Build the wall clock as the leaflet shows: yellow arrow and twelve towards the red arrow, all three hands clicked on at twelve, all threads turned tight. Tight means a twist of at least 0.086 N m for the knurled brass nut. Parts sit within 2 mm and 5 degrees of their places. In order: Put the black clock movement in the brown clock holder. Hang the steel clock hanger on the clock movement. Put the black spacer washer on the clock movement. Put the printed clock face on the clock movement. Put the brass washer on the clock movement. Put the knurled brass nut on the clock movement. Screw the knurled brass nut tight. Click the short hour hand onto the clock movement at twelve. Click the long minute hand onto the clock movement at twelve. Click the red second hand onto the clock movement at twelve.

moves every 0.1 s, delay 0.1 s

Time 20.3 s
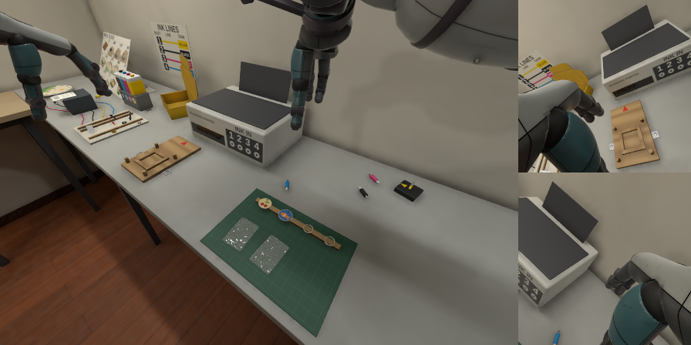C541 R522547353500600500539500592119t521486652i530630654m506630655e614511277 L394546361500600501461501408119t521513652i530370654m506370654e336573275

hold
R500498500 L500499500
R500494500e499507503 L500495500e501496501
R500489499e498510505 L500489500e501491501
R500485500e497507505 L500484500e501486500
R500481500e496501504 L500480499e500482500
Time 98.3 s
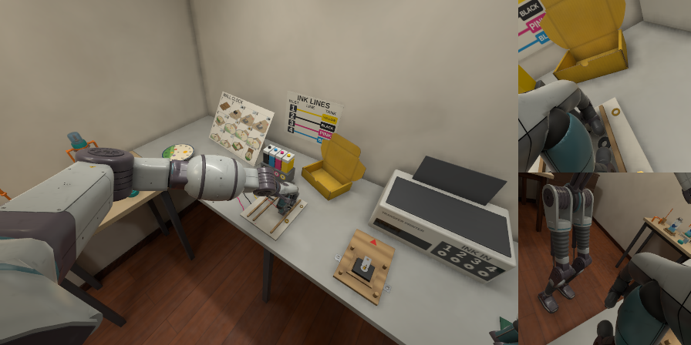C541 R628640266499599488400500504010t524536633i526579635m509554593e660550172 L529679393510599494437501423008t524462633i526421635m509446593e404586343

Li500504501
Lt500498500i500505500
Lt500497500i500505500
Lt500496500i500505500
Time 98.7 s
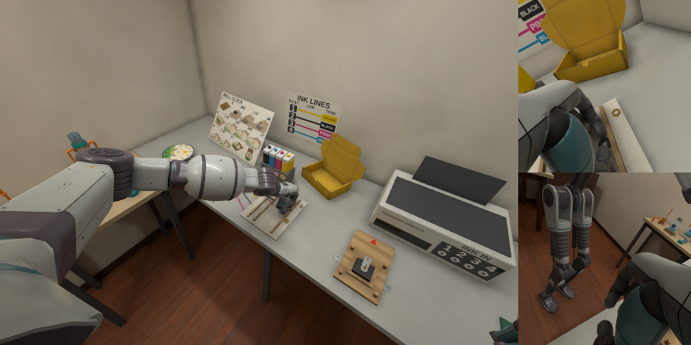C541 R628640266499599488400500504010t524536633i526579635m509554593e660550172 L529679393510599494437502423004t524461633i527426635m509446593e404586343

Lt500501500i500501500
Lt501498499i501502498m500500498
Li501503498m500501496
Lt500497499
Li500504499m500500496
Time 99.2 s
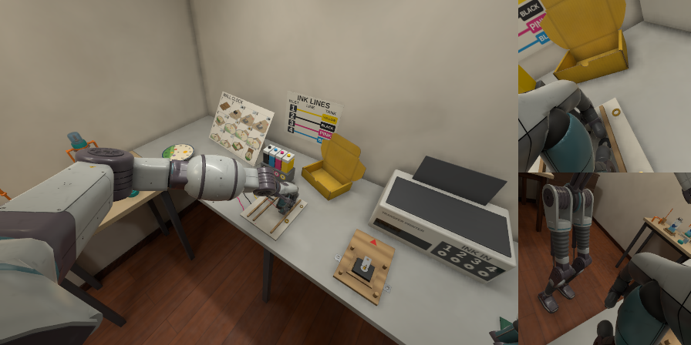C541 R628640266499599488400500504010t524536633i526579635m509554593e660550172 L529679393510599494437501423004t524460633i527426635m509446591e404586343

Lm500500496
hold
Lm500500496
hold
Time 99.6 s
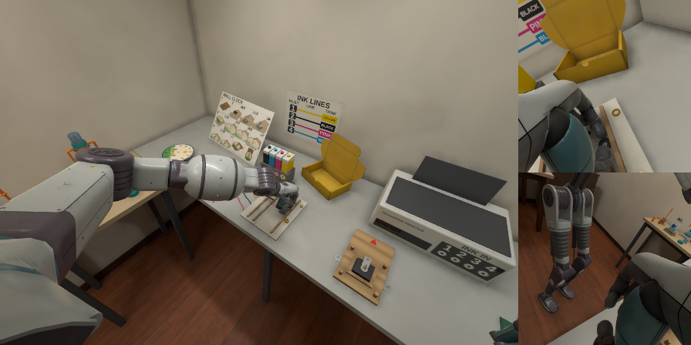C541 R628640266499599488400500504010t524536633i526579635m509554593e660550172 L529679393510599494437502423003t524461633i527427635m509446586e404586343

hold
Lm500499499
hold
hold
L499501500
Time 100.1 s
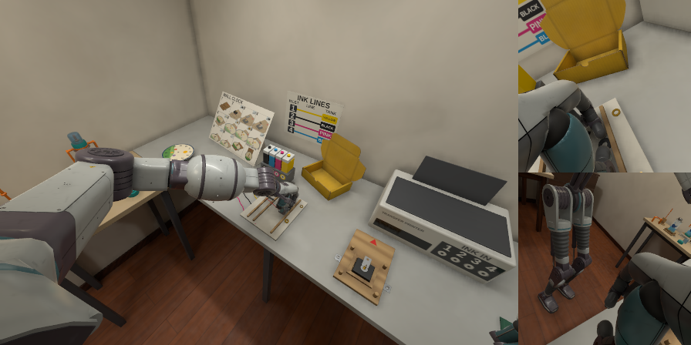C541 R628640266499599488400500504010t524536633i526579635m509554593e660550172 L529679393510599494437502423004t524461633i527427635m509445582e404586343

L499499500
L499496500
L500492500
L500490500
L500490499i500503499m500500501
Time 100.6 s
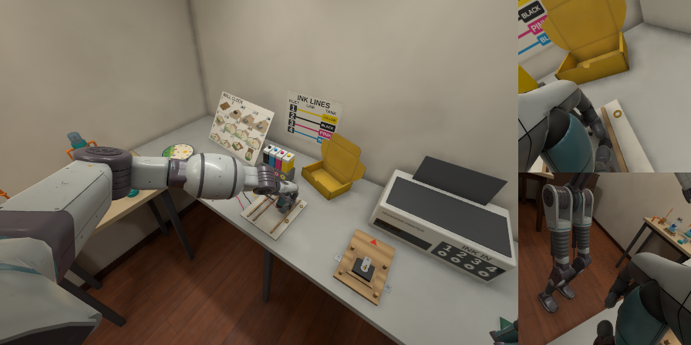C541 R628640266499599488400500504010t524536633i526579635m509554593e660550172 L529676393510599494436501423004t524461633i527427636m509445582e403585343

L500494500t500498500m500500502
hold
hold
L500500500
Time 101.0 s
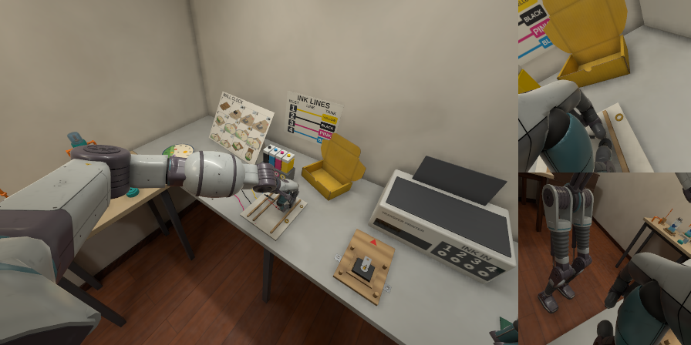C541 R628640266499599488400500504010t524536633i526579635m509554593e660550172 L529675393510599494436501423004t524461634i527427636m509445584e403584343

hold
L502496498
L504493495500501500500
L507490492500502500500
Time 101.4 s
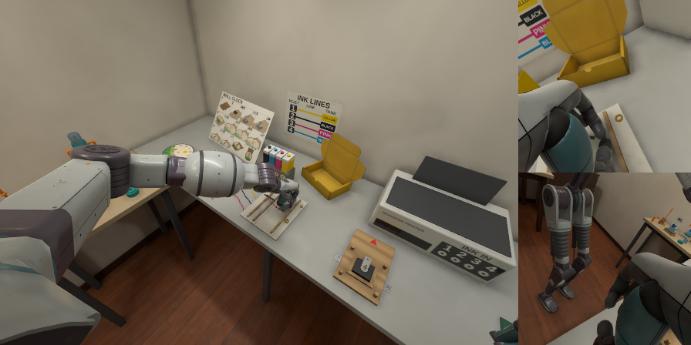C541 R628640266499599488400500504010t524536633i526579635m509554593e660550172 L530673392510599494436501423004t524461634i527427636m509445584e403584343

L509490489500503500500
L514488484500504500500
L519487478499505500500e508494505
L527486470499507500500e514495507
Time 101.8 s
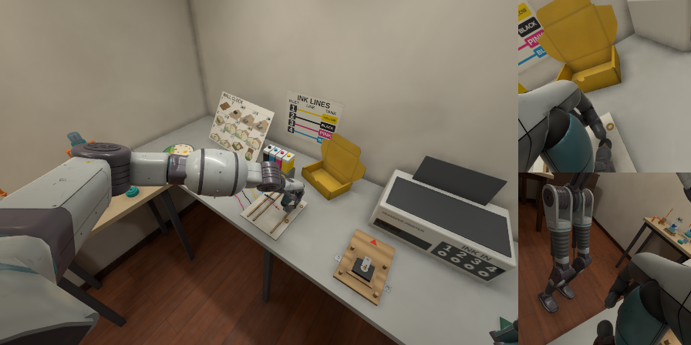C541 R628640266499599488400500504010t524536633i526579635m509554593e660550172 L534669387510599493433501426004t524461634i527427636m509445584e403583343

L533486463500509500500e519497507
L539489455500510501500e524502507
L542490452499510501500e529504508
L545494449499511500500e534506508
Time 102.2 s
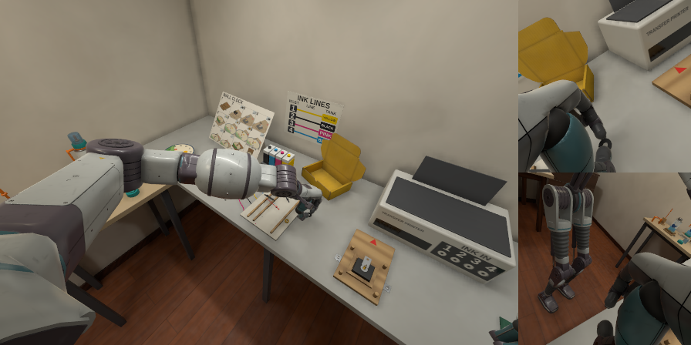C541 R628640266499599488400500504010t524536633i526579635m509554593e660550172 L548664371508599492424501435004t524461634i527427636m509445584e410582346

L545496449499511500500e536507507
L545496450500511500500e539507505
L544499449499511500500e541508504
L544502450500511500500e543509502
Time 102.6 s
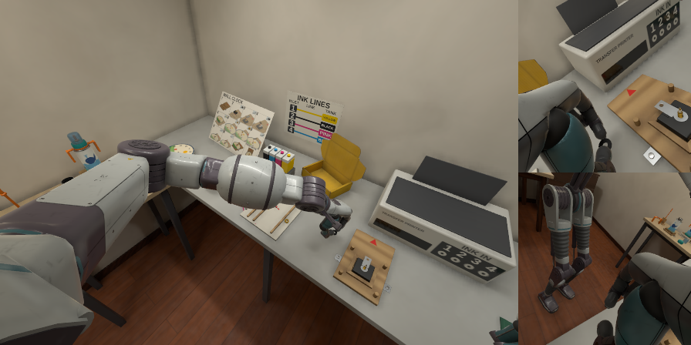C541 R628640266499599488400500504010t524536633i526579635m509554593e660550172 L566662350506599490415500447004t524461634i527427636m509445584e425585349

L542504452500511500500e543509500
L536504459500510500500e538508499
L527504469499508500500e529506498
L514504482e516504499
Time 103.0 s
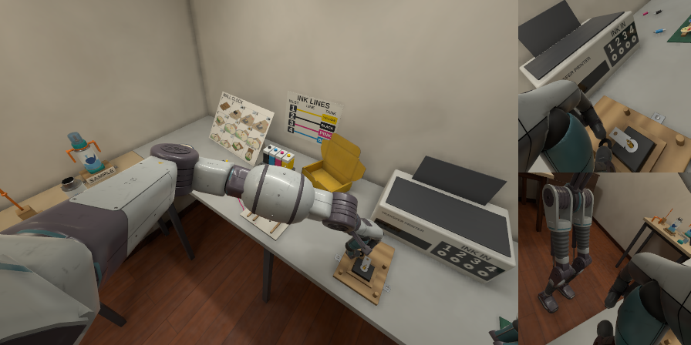C541 R628640266499599488400500504010t524536633i526579635m509554593e660550172 L582664332504599489408500460004t524461634i527427636m509445584e442588350

hold
hold
hold
hold
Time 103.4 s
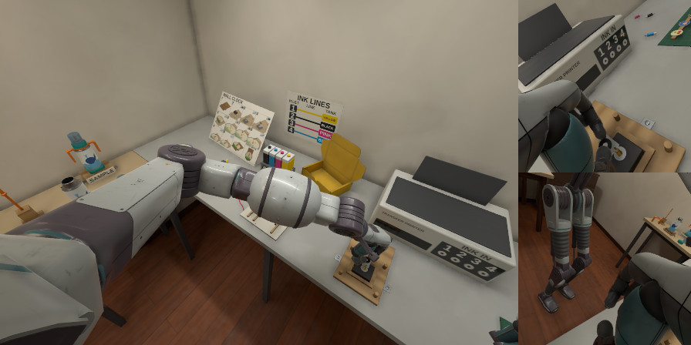C541 R628640266499599488400500504010t524536633i526579635m509554593e660550172 L585664329504599489407500462004t524461634i527427636m509445584e447589349

hold
L501502495
L501503491
L501505492
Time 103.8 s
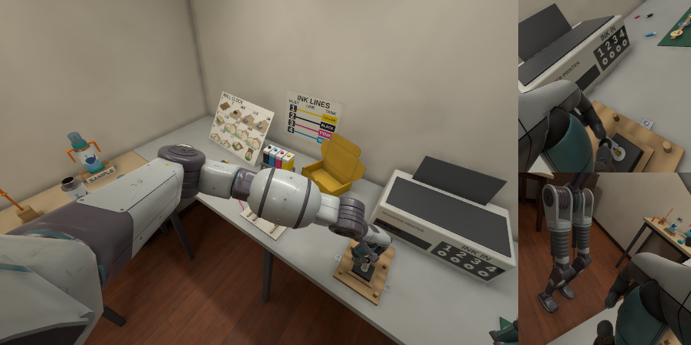C541 R628640266499599488400500504010t524536633i526579635m509554593e660550172 L585665327504599488407500462004t524461634i527427636m509445584e447590349

L500505497
L500505499
L500505500t500497498i500502499m500500501
L500505500
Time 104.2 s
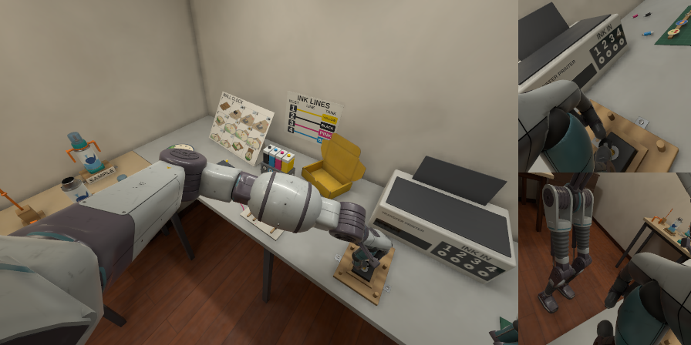C541 R628640266499599488400500504010t524536633i526579635m509554593e660550172 L585667326504599488407500462004t524461634i527427636m509445584e447592348

L500506500
L500507500
L500507500
L500507500
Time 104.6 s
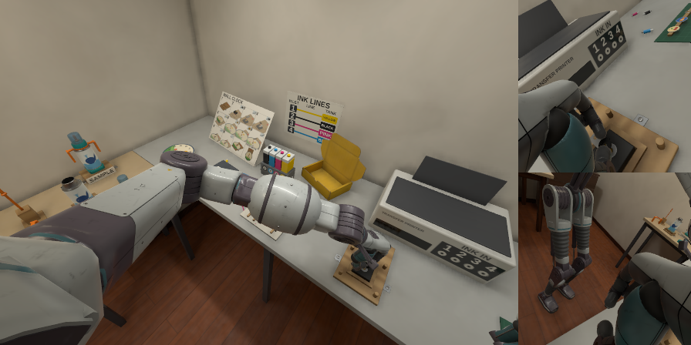C541 R628640266499599488400500504010t524536633i526579635m509554593e660550172 L585670327504599489407500462004t524461633i527427636m509445585e447593348

L500507500
L500507499
L500506499
L500505500
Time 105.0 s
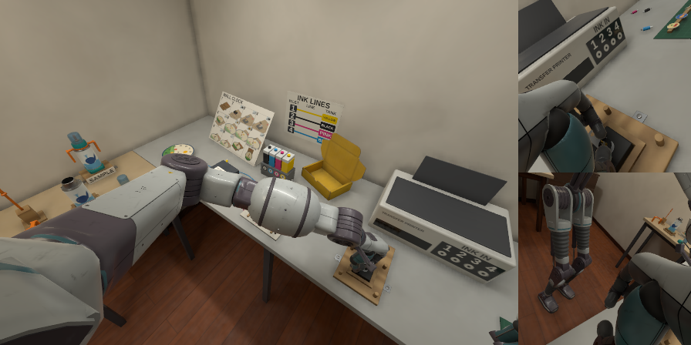C541 R628640266499599488400500504010t524536633i526579635m509554593e660550172 L585672326504599488407500462004t524461633i527427636m509445585e447594347

L500505500
hold
hold
hold
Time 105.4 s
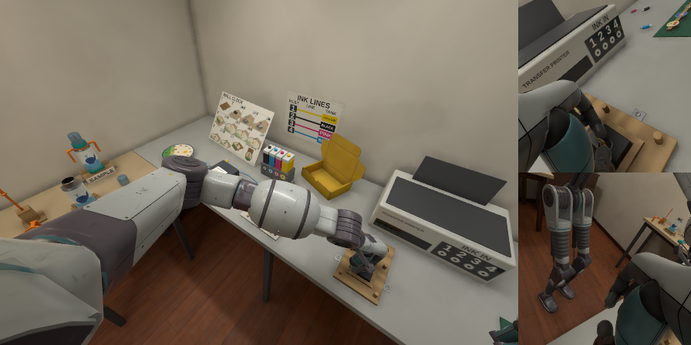C541 R628640266499599488400500504010t524536633i526579635m509554593e660550172 L585674326504599488407500462004t524461633i527427636m509445585e448596346

Lt500498499i500502499
Lt500499500i500501500
Lt500501500i500499500
hold
Lt500502500i500498500
hold
Lt500504500i499496500
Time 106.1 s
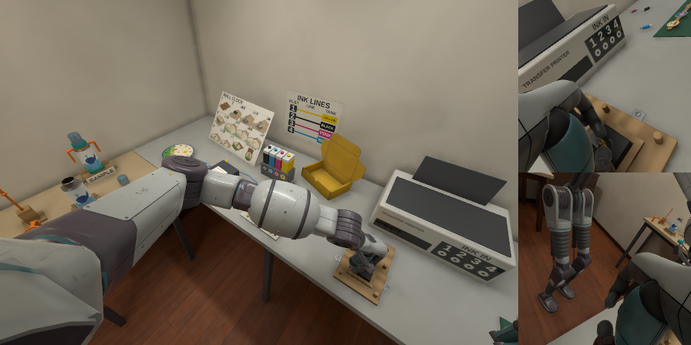C541 R628640266499599488400500504010t524536633i526579635m509554593e660550172 L585674326504599488407500462006t524462633i527426636m509445585e448596346

Lt500506500i498490499m500500502
Lt500504500i498490499m500500505
Lt500501500m500500506
Li500499500
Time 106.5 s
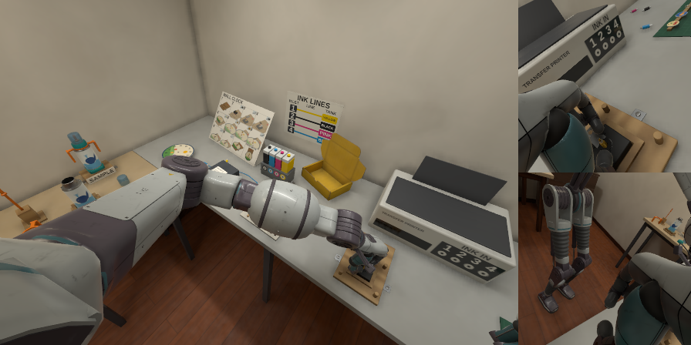C541 R628640266499599488400500504010t524536633i526579635m509554593e660550172 L585674326504599488407500462016t524467633i525415635m509445590e447596346

L500499500t500499500i500502500m500500503
hold
hold
hold
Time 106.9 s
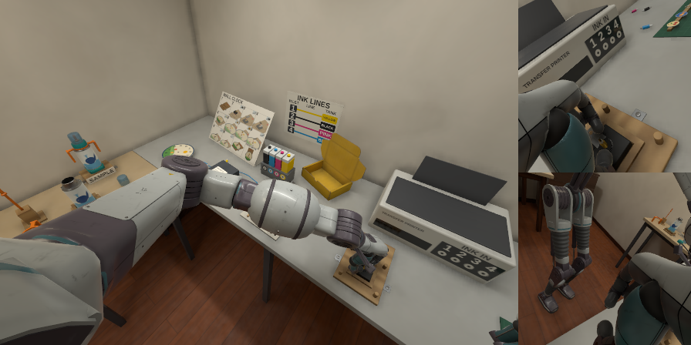C541 R628640266499599488400500504010t524536633i526579635m509554593e660550172 L585673326504599488407500462014t524466633i526417635m509445593e447596347

L500499501
L500498501
L500496500
L500493499e500494503
L500487500e500490504
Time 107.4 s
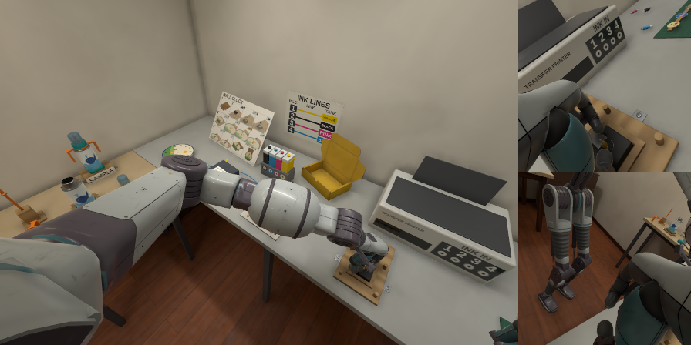C541 R628640266499599488400500504010t524536633i526579635m509554593e660550172 L585672326504599488408500462014t524466633i526417635m509445593e447595347

L500483500e499489505
L500482500
L500485500
L500489501
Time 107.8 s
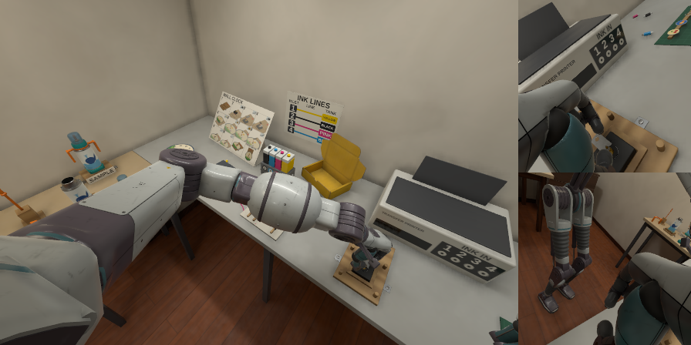C541 R628640266499599488400499504010t524536633i526579635m509554593e660550172 L585666326505599489408500462014t524466633i526417635m509445593e447591348

hold
hold
hold
L500491500
L500480500
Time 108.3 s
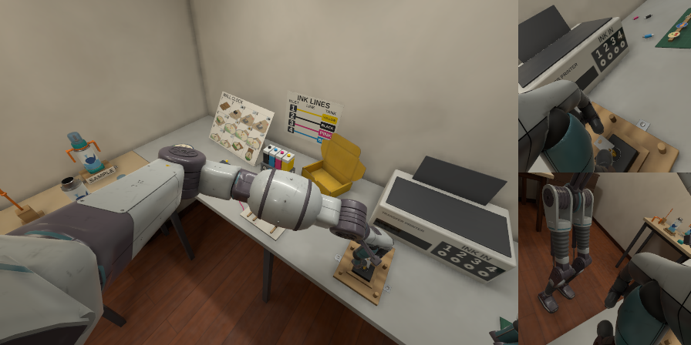C541 R628640266499599488400500504010t524536633i526579635m509554593e660550172 L585664327504599489408500462014t524466633i526417635m509445593e447590349

L501471500e499483506
L500471500e500481506
L500480500
L500492500
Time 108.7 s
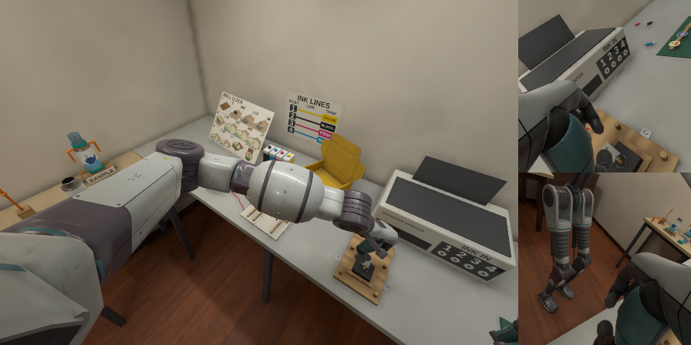C541 R628640266499599488400500504010t524536633i526579635m509554593e660550172 L585654327505599489408500462014t524466633i526417635m509445593e447585351

hold
hold
hold
hold
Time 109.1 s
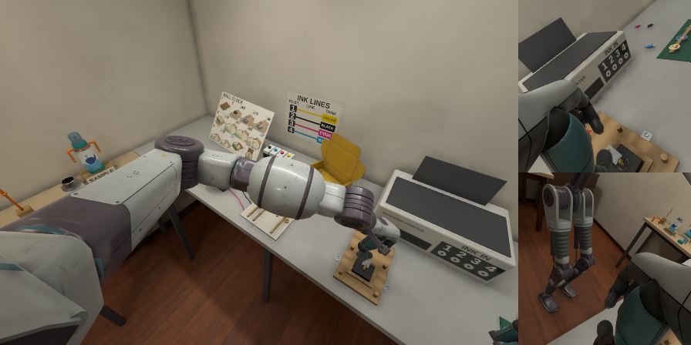C541 R628640266499599488400500504010t524536633i526579635m509554593e660550172 L585652327504599489408500462014t524466633i526417635m509445593e447583351

B501501501
B502503502
B504507504
B507511507
B510515510
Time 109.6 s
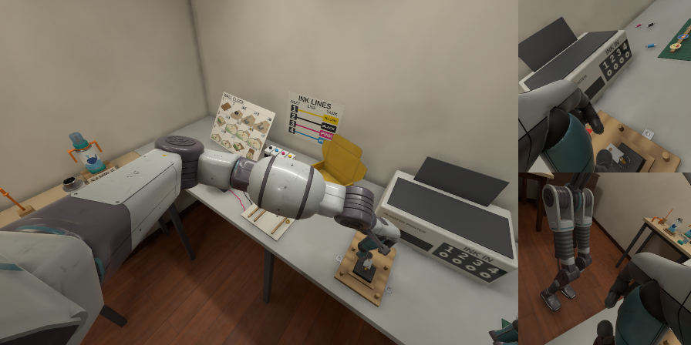C541 R628640267499599489400499504010t524536633i526579635m509554593e659550174 L585652327504599489407500462014t524466633i526417635m509445593e446584352

B513518513
B515522515
B517525516
B518528518
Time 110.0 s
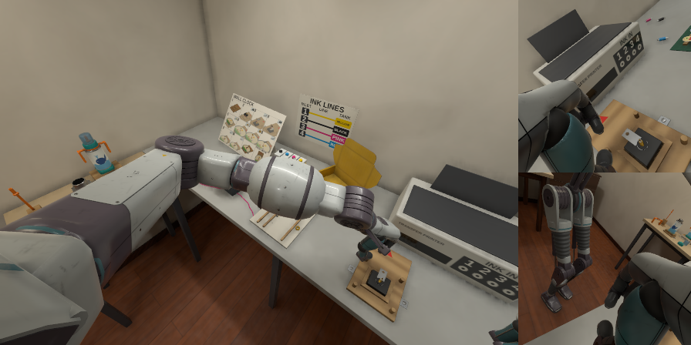C541 R628640266499599489400499504010t524536633i526579635m509554593e659550175 L585652327504599489408500462014t524466633i526417635m509445593e445583353

B520530520
B522533523
B524536524
B525538525
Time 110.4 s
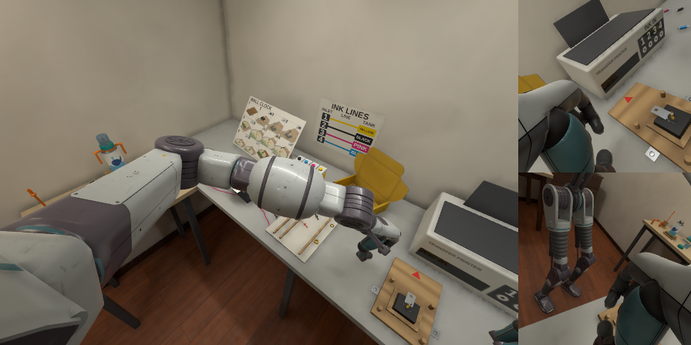C541 R628640267499599489400499504010t524536633i526579635m509554593e659550176 L585652327504599489408500462014t524466633i526417635m509445593e444584353

B526539526
B526540527
B527541527
B527542527
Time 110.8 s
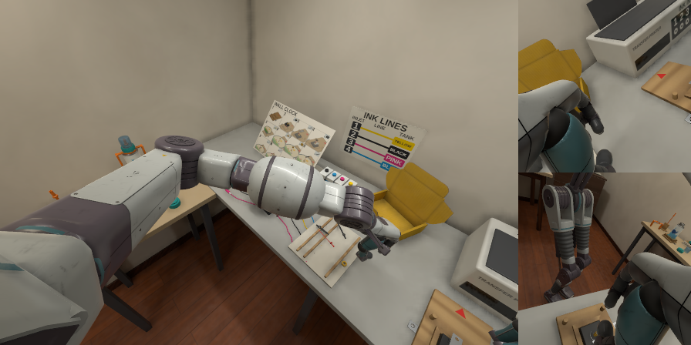C541 R628640266499599488400499504010t524536633i526579635m509554593e660550172 L585652327504599488408500462014t524466633i526417635m509445593e447583351

B528542528
B528542528
B528542528
B527541527
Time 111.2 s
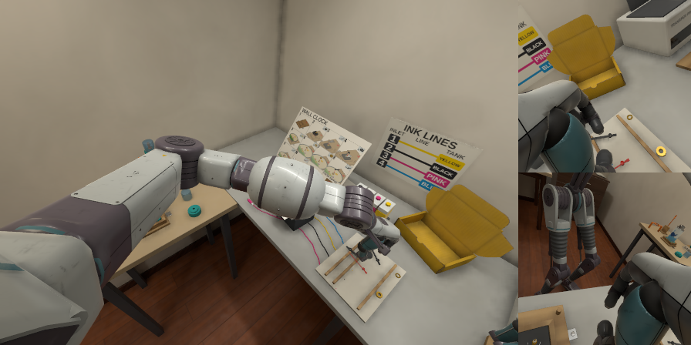C541 R628640266499599488400499504010t524536633i526579635m509554593e659550176 L585652327504599488408500462014t524466633i526417635m509445593e444583353

B526540526
B524538525
B523536524
B522533523
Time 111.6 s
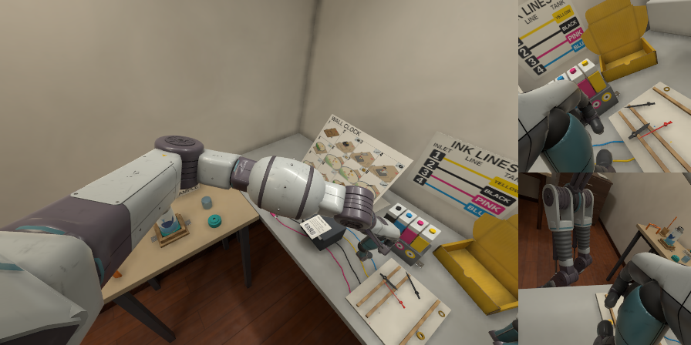C541 R628640266499599488400500504010t524536633i526579635m509554593e660550175 L585652326505599488407500462014t524466633i526417635m509445593e445583352

B521531521
B519529519
B517526517
B515522515
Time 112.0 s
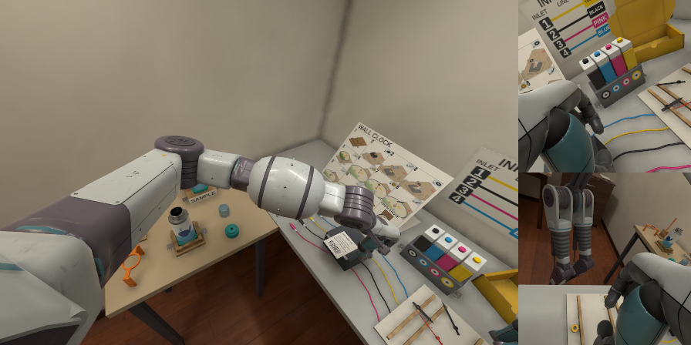C541 R628640266499599488400500504010t524536633i526579635m509554593e660550172 L585652326505599488407500462014t524466633i526417635m509445593e447583351

B513519513
B511515511
B508512508
B505508505
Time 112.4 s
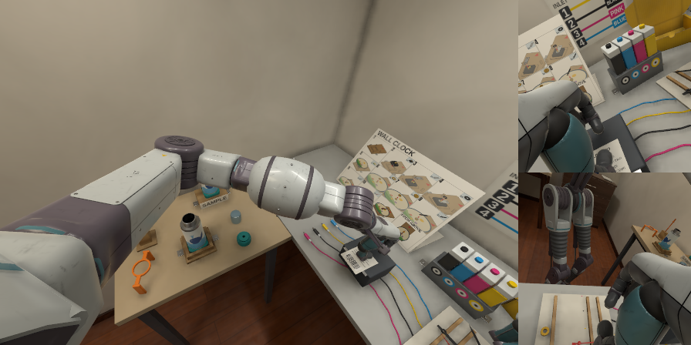C541 R628640266499599488400500503010t524536633i526579635m509554593e660550173 L585652326505599488407500462014t524466633i526417635m509445593e446583351

B503504502
hold
hold
hold
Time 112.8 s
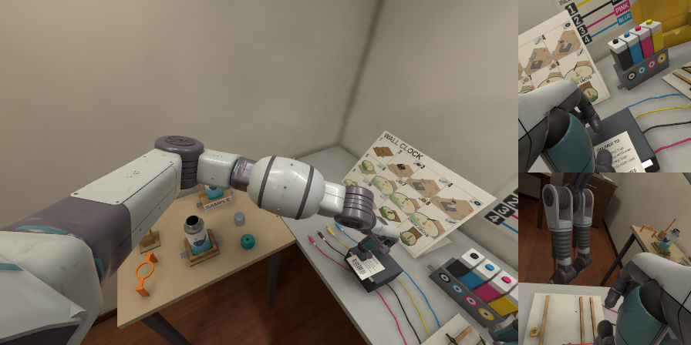C541 R628640266499599488400500503010t524536633i526579635m509554593e661550172 L585652327505599488407500462014t524466633i526417635m509445593e447583351

hold
hold
Li500500501
Lt501503505i499495508
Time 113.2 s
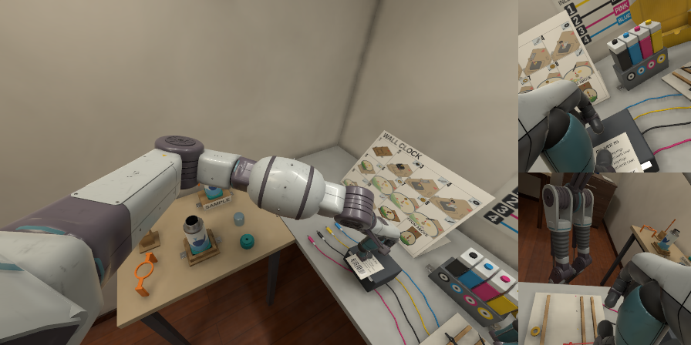C541 R628640266499599488400500504010t524536633i526579635m509554593e660550172 L585652327504599488407500462014t524466633i526417635m509445593e447583351

Lt501517517i497479518
Lt501534520i496463517
Lt499539512i498463507
Lt498529502i500481500
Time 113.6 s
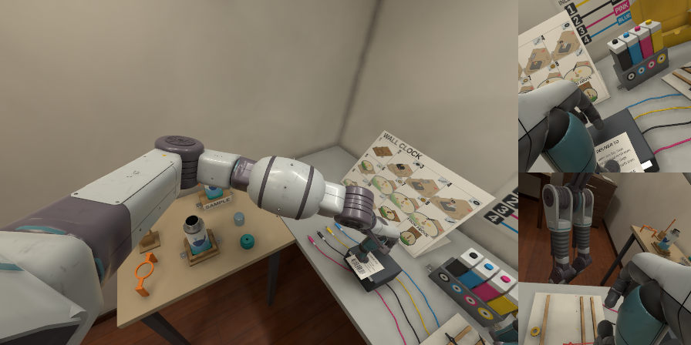C541 R628640266499599488400500504010t524536633i526579635m509554593e660550172 L585652327504599488407500462044t525484650i522393654m509445593e447583351

Lt497514498i500492498
Lt498505498i500497499
Lt499502499
hold
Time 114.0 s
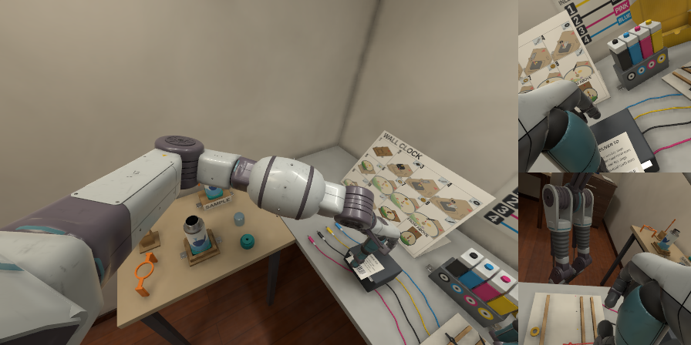C541 R628640266499599488400500504010t524536633i526579635m509554593e660550172 L585652327504599488407500462083t522512652i522371653m509445593e447583351

Rt500500501i499501502
Rt501493508i498510511
Rt500478519i496528519
Rt502460518i497539515
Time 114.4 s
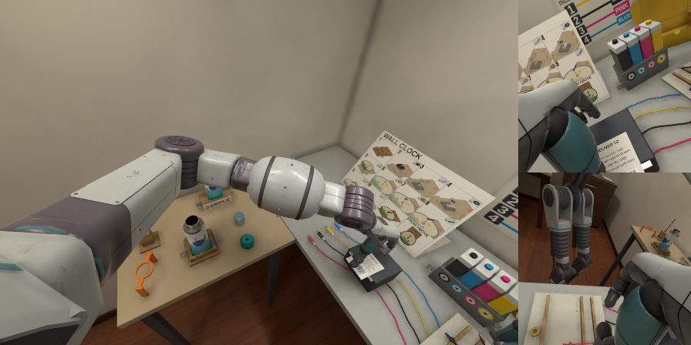C541 R628640266499599488400500504018t525532639i524587644m509554593e660550172 L585652327504599488407500462085t522514652i522371653m509445593e447583351

Rt498461509i499532505
Rt497474500i500520498
hold
Rt499496499
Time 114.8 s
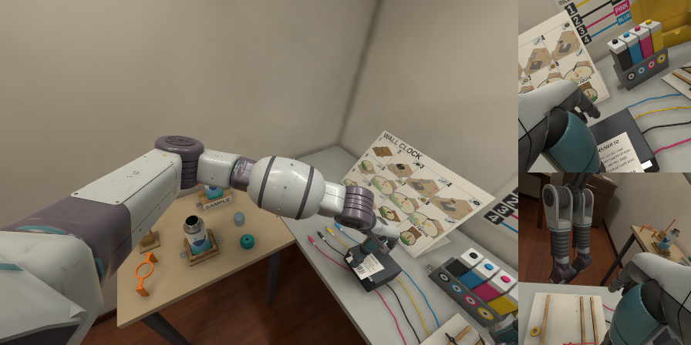C541 R628640266499599488400500504081t522489653i522628653m509554593e660550172 L585652327504599488407500462085t522514652i522371653m509445593e447583351

hold
Rt500499500
R498499504500503500500t500507501i500497501 L498499504t500491502i500509502
R491498513500511500500t500510501i500494502 L494497514500501500500t500488502i500513502
R483497523500520500500t500513501i500491501 L488496528t500486501i500513501
R476497533500527500500t499510501i499490501 L483496540500502500500t500488500i500511500
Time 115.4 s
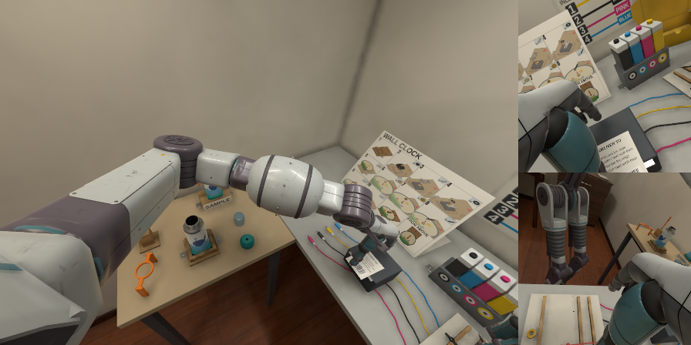C541 R626640269498599488400500510079t522491653i522627654m509554593e660550172 L584652329504599489407500462073t522506653i522379655m509445593e445583352

R471498541500532500500i499491500 L478498549499502500500t500490500i500510500e475482504
R466501548500536500500i500491500 L476499556499503499500t500490500i500510500e474481504
R465502550501536501500t500501498i500490500 L475501558499503499500t499490500i499510500
R467504546501533501500t500505499i500490500 L477502554t499489500i499510500
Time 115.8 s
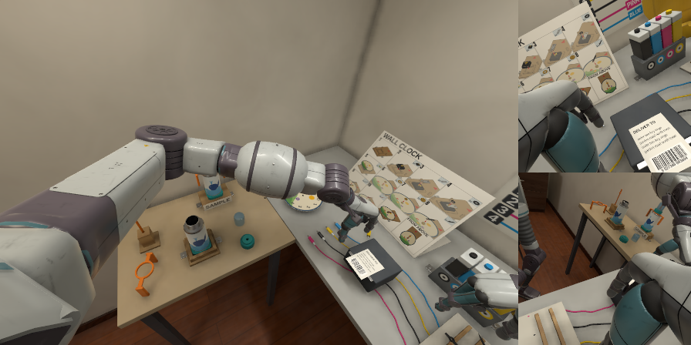C541 R615639285494599488414501550061t521502654i521613655m509554593e661551176 L576651347504599488406500466052t522492653i522394655m509445593e436576353

R471503542502530500500t500508500i500490500e503500520 L479502548500502500500t500490500i500511500
R473504537502527500500t500510500i500489500e503498522 L482502543500502500500t500491500i500505500
R475503534502525500500t500511500i500489500 L483503540t500493500i501505500
R475504532502523500500t500510500i500495500 L484503538500501500500t500498500i500504500
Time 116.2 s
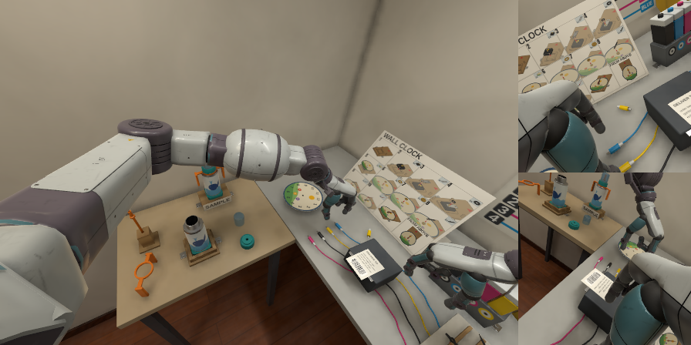C541 R603640302490599491443501582047t521510654i521600655m509554593e662551186 L567652367504599487405500469033t521479653i521406655m509445593e429573353

R476504532502523500500t500510500i501495500 L484504537500502500500t500502500i500501500
R476505532501523500500t500499500 L484504538500502500500t501496499i501506499m500500499e497500499
R476505533501523500500t501508499i502486498m500500498e498517533 L483504538t500499500i500501500m499500500e498500499
R475506534501524500500t500501500i500498500m500500501e496522537 L483505539500501500500t500499500i500501500e499503499
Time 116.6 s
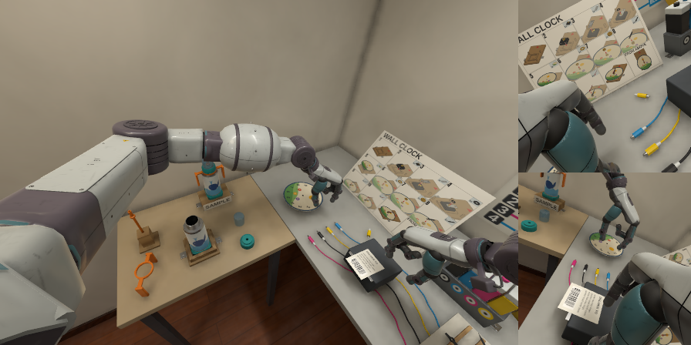C541 R593642315487599495472501596032t521520654i522592655m509554593e663553198 L560653383504599487404500471029t521477653i522409655m509445592e427573353

R473508537501527500500t500504500i499502500m500500501 L481507543500502500500t499500500i500498500m500500501e502508499
R470508542502529499500t500502500 L479508548500502500500t500499500e505510499
R467509547501532499500 L477508554500502500500e510511499
R464511551501535499500 L475511558500502500500e517512499
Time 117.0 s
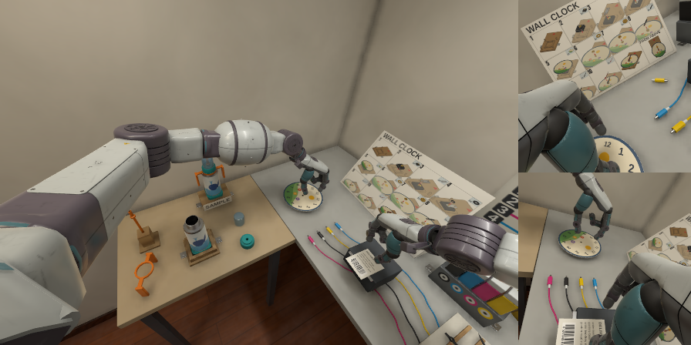C541 R582645330486599500508501600028t521524653i522590655m509554593e660563217 L552655401503599487404500473027t521475653i522409654m509446593e427576353

R462513552501536499500 L475513558500503500500e524513499
R462514551501536499500 L476515556e531512499
R463515550501536499500 L480515548501502500500e536510499
R463517549500536498500 L484515539501502500500e538508499
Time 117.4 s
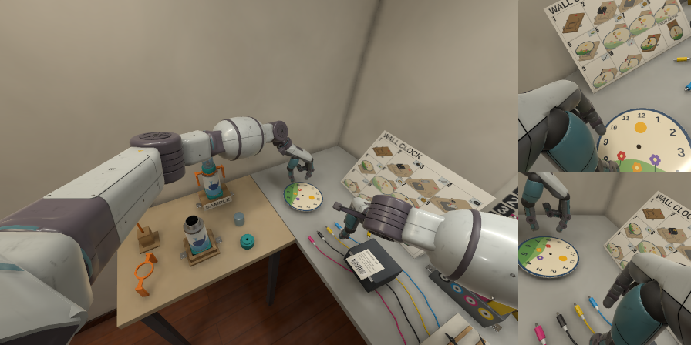C541 R566651354487599508559501580027t522525653i522591655m509554593e641580256 L541661426503599485403500477027t521475653i522409654m509446593e441582351

R464520548500535498500 L490511525
R465522546500535498500 L496507511
R469522540500532498500e431528551
R474522531500527498500e440521538
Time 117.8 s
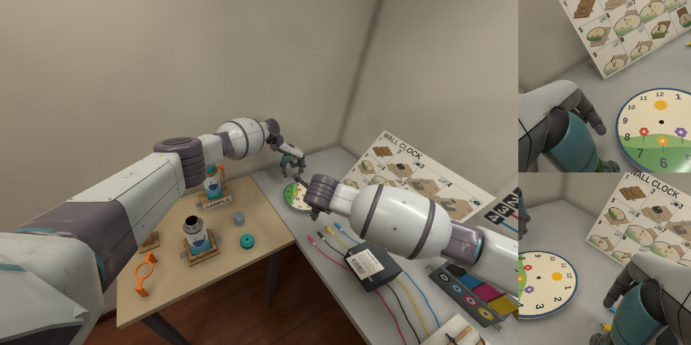C541 R554657371491599512588502548027t522525653i522591655m509554593e621591275 L537665435504599485402500479027t521475653i522409654m509446593e448584351

R483517519501518498500e458514524
R492509508501509499500
L501499500
hold
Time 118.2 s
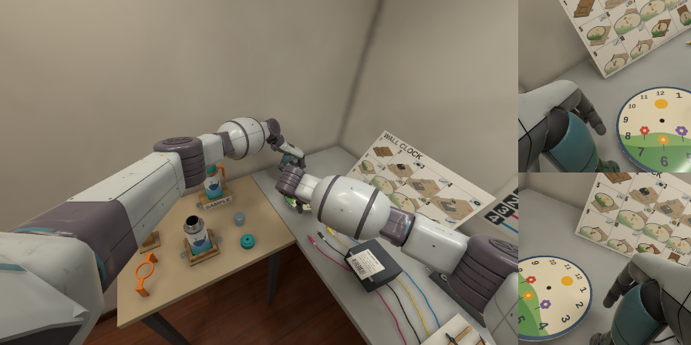C541 R547664380496599514597501523027t522525653i522591655m509554593e604597286 L537665435503599486402500478027t521475653i522409654m509446593e449584351

hold
hold
R505506504500500499500 L503505500
R511511508500501499500 L508510500501501500500
